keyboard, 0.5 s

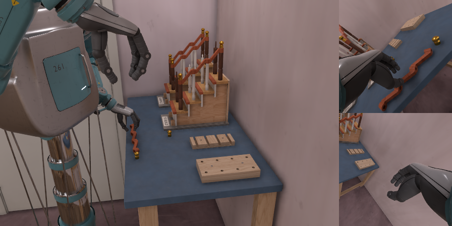R -94 164 537, 5 100 5, 91 -7 41, 25, tips 15 27 124, 24 67 126, 7 67 126. L -214 662 1267, 21 98 -1, -98 21 6, 26, tips 15 -26 124, 23 -67 126, 7 -68 125. Base. Camera 1597, -2 42 91, 100 4 0

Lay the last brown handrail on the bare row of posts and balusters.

L> f1 w1 x1
